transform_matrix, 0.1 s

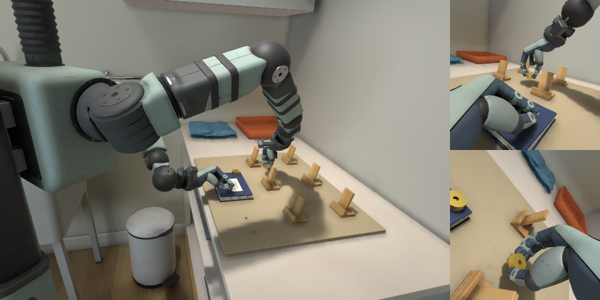R 593 -284 60, 0 0 -100, 73 68 0, 18, tips 13 24 104, 20 54 105, 6 54 105, -8 35 48. L 398 -243 57, 34 -82 -46, -94 -25 -24, 0, tips 11 -33 104, 18 -40 105, 3 -41 105, -10 -41 101. Base. Camera -233 -599 472, 79 48 -38, 53 -85 4
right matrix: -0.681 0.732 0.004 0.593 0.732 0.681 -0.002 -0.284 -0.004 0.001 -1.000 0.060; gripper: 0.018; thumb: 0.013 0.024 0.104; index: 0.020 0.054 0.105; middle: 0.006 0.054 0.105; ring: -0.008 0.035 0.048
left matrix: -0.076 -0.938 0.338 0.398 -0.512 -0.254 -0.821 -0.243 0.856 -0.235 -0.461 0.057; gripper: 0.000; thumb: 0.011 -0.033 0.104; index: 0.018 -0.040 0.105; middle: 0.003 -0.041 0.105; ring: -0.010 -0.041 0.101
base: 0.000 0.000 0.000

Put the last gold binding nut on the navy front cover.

right matrix: -0.791 0.612 0.000 0.582 0.612 0.790 -0.003 -0.271 -0.002 -0.003 -1.000 0.065; gripper: 0.003; thumb: 0.014 0.035 0.101; index: 0.019 0.048 0.103; middle: 0.005 0.048 0.103
left matrix: -0.075 -0.940 0.332 0.397 -0.517 -0.248 -0.819 -0.243 0.853 -0.233 -0.467 0.050; thumb: 0.012 -0.037 0.103; index: 0.018 -0.041 0.104; middle: 0.004 -0.040 0.105; ring: -0.010 -0.043 0.102
